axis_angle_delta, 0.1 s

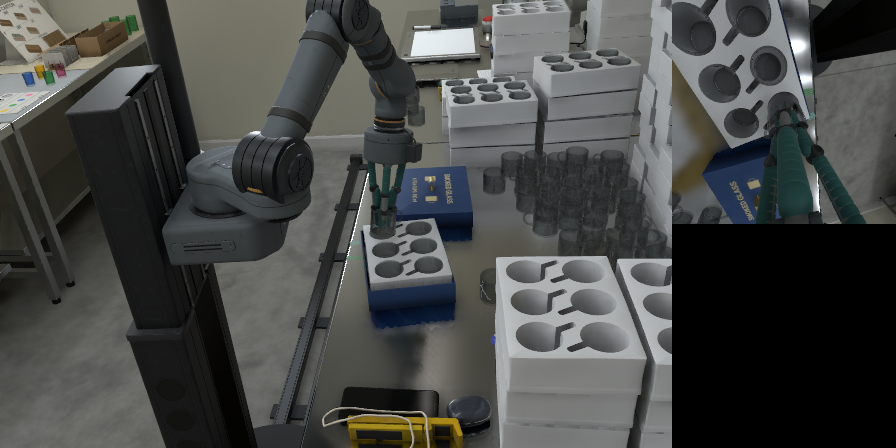R 329 166 89, -13 -18 -98, -85 -48 20, 18. Base. Camera 376 -1042 796, -11 86 -50, 99 6 -11

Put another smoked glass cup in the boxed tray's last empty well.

position: 0.0 0.0 -0.4; rotation: 0.95 -0.30 0.00 1.1; gripper: 2.3
base: 0.0 0.0 0.0
